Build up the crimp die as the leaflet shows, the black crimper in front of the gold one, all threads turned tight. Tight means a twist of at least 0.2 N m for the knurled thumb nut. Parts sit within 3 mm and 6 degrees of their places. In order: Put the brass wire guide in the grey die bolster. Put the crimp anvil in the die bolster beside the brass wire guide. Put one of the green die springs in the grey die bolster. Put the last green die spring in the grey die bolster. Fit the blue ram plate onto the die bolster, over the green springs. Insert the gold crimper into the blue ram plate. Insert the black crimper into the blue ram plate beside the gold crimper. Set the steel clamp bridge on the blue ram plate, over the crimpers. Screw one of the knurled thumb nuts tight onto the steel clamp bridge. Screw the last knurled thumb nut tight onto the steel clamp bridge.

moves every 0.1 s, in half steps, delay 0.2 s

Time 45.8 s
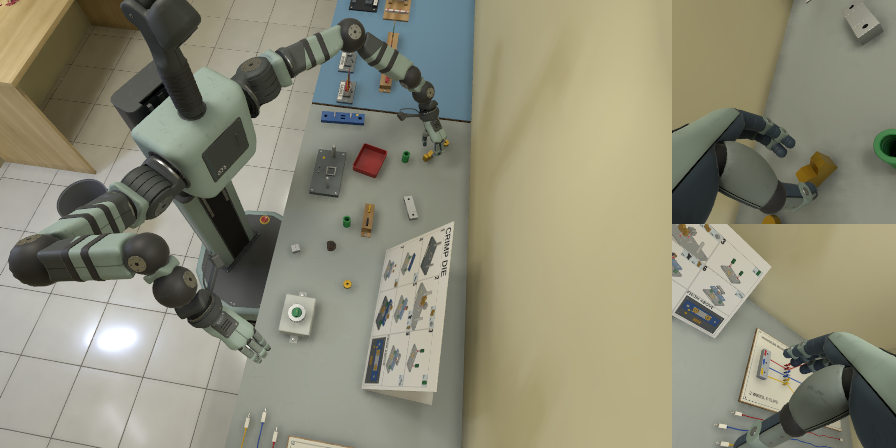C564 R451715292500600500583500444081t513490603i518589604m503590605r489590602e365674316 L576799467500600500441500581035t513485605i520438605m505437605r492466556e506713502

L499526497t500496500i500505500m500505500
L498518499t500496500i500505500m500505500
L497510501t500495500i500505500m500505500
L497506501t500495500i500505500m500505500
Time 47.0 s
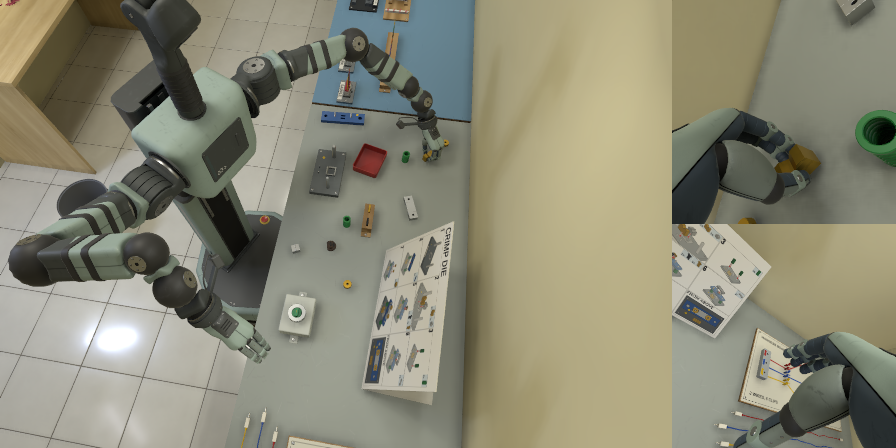C564 R451715292500600500583500444081t513490603i518589604m503590605r489590602e365674316 L577807467500600500441500581012t513473604i520449605m505449605r492466554e507717499

L498452499i499508497r500500498e490480518
L498436499r500500498
L497438501501500498500
R496498499 L497454501i498507498r500500498
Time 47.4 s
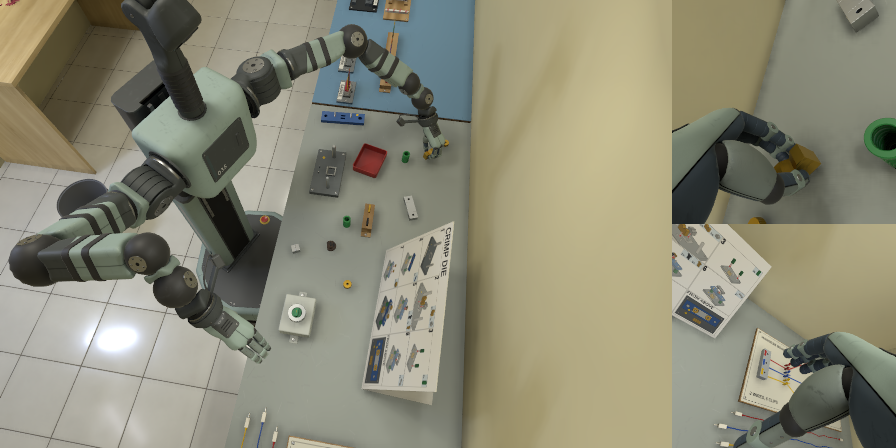C564 R451715292500600500583500444081t513490603i518589604m503590605r489590602e365675316 L577801467500600500441500581011t513473604i520450605m506449605r492466552e505713503

L497472501
hold
Lr500499498
hold
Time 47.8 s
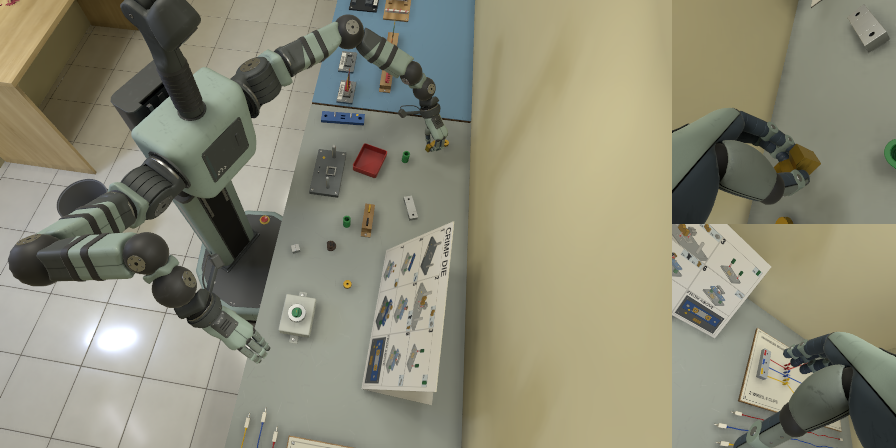C564 R450715292500600500583500444081t513490603i518589604m503590605r489590602e365675316 L577793467501600501441500581011t513473604i520450606m506449605r492466550e504710505

hold
B499497500
Lt502486495r500499499 B496487500
B491473500
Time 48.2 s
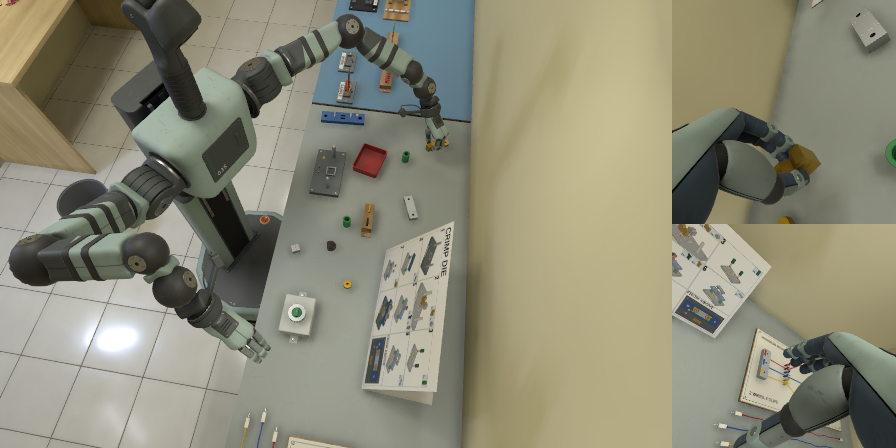C564 R451715292500600500583500444081t513490603i518589604m503590605r489590602e365675316 L577793467501600500441500581011t513473604i519450606m506449605r492465548e503710505

B487459501
B483449501
B481443501
B480441500
